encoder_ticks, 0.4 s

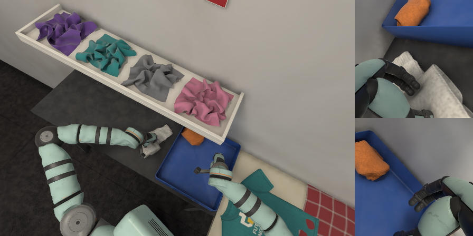R joints 124 67 -81 116 105 -95 108, 561 -114 952, 0 0 -100, 100 0 0, 43, tips 12 11 105, 17 67 105, 3 67 105. L joints 108 84 -87 123 94 -65 66, 535 199 843, -9 5 -99, -92 38 10, 35, tips 13 -16 104, 18 -63 105, 3 -63 105. Torso joints 103. Base. Camera 267 23 1776, 45 11 -89, 46 -88 12
3454,2808,1124,3363,3240,968,3274,43,12,11,105,17,67,105,3,67,105,3280,3003,1060,3448,3113,1307,2796,35,13,-16,104,18,-63,105,3,-63,105,103,0,0,2048

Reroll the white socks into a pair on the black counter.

3454,2808,1124,3363,3239,968,3274,43,12,11,105,17,66,105,3,66,105,3170,3074,1094,3559,2783,1440,2936,49,13,-10,104,18,-69,105,3,-69,105,103,0,0,2048
